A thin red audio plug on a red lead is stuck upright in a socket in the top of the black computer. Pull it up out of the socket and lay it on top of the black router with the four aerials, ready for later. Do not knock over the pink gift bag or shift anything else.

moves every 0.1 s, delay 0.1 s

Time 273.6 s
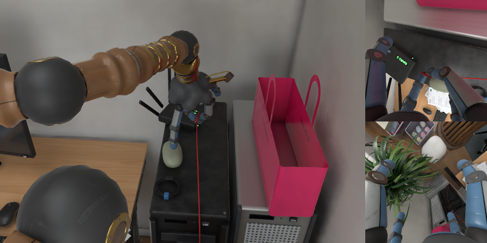C538 R477635296500600500507500600195t500390679i609500679m500609679r391500679e426577205 L507679485514596525580504441002t500511680i615500677m500489680r385500677e442587377

L489507547496499503500t500489493m500517490e485525568
L488509544t500487493m500519489e483523560
L487510541500500499500t500486492m500521487e482521552
Re502502504 L488511534t500485491m500523485
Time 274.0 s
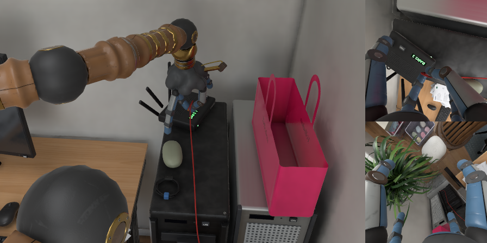C538 R477634296500600500507500600195t500390679i609500679m500609679r391500679e426577205 L502683506509598520581505442001t500510679i616500677m500490680r384500677e436595404

L488511529t500486492m500521487
L489511523t500488493i499500500m500519489r501500500
L489515518t500486492m500521487
L492511514t500488493m500519489
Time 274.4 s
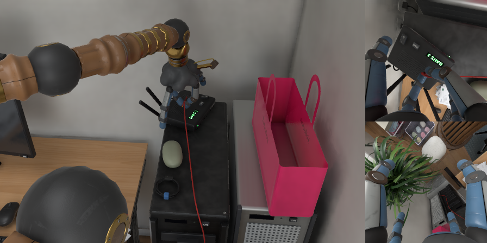C538 R477635296500600500507500600195t500390679i609500679m500609679r391500679e426577204 L497689518509597520581504442001t500510679i615500678m500490680r385500677e429601419

L493508510t500492495m500514492
L494506505
L495503502
hold
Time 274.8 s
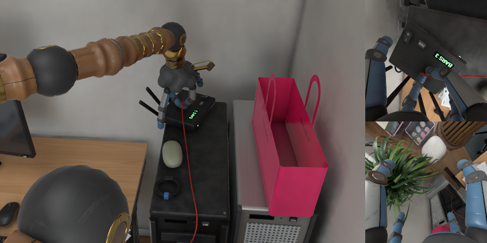C538 R477635296500600500507500600195t500390679i609500679m500609679r391500679e426577204 L496693523510597520581504442002t500511679i615500677m500490680r385500677e425606426

hold
hold
hold
hold
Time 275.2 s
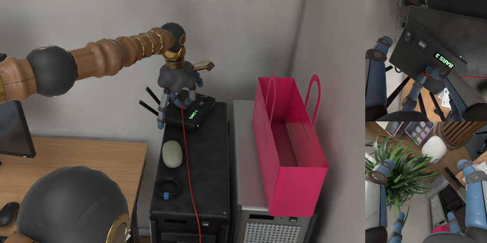C538 R477635296500600500507500600195t500390679i609500679m500609679r391500679e426577204 L496694523510597520581504442002t500511679i615500677m500490680r385500677e425607427

hold
hold
hold
hold
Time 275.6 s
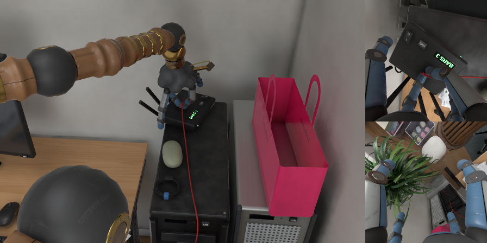C538 R477635296500600500507500600195t500390679i609500679m500609679r391500679e426577205 L496694523510597520581504442002t500511679i615500677m500490680r385500677e425607427

hold
hold
hold
hold
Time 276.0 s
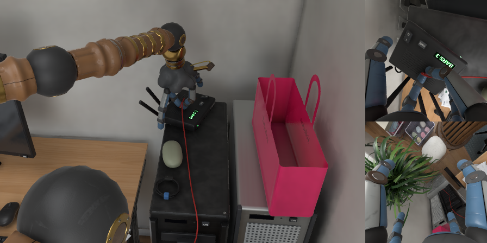C538 R477635296500600500507500600195t500390679i609500679m500609679r391500679e426577205 L496694523510597521581504442002t500511679i615500677m500490680r385500677e425607427

hold
hold
hold
hold
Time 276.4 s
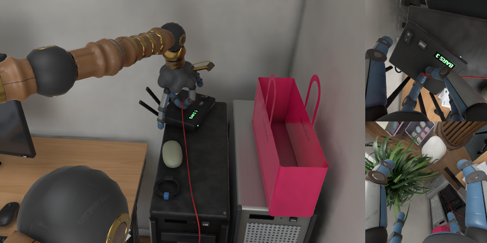C538 R477635296500600500507500600195t500390679i609500679m500609679r391500679e426577205 L496694523510597520581504442002t500511679i615500677m500490680r385500677e425607427

hold
hold
hold
hold
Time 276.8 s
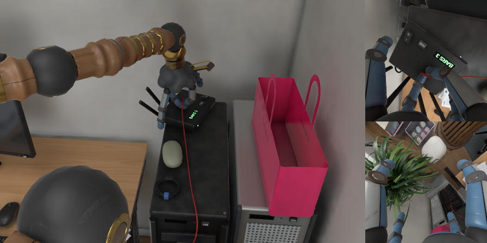C538 R477635296500600500507500600195t500390679i609500679m500609679r391500679e426577205 L496694523510597520581504442002t500511679i615500677m500490680r385500677e425607427

hold
hold
hold
hold
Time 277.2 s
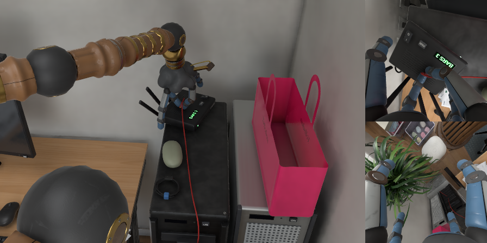C538 R477635296500600500507500600195t500390679i609500679m500609679r391500679e426577205 L496694523510597520581504442002t500511679i615500677m500490680r385500677e425607427

hold
hold
hold
hold
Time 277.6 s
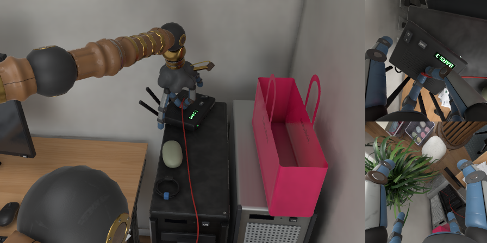C538 R477635296500600500507500600195t500390679i609500679m500609679r391500679e426577205 L496694523510597520581504442002t500511679i615500677m500490680r385500677e425607427

hold
hold
hold
hold
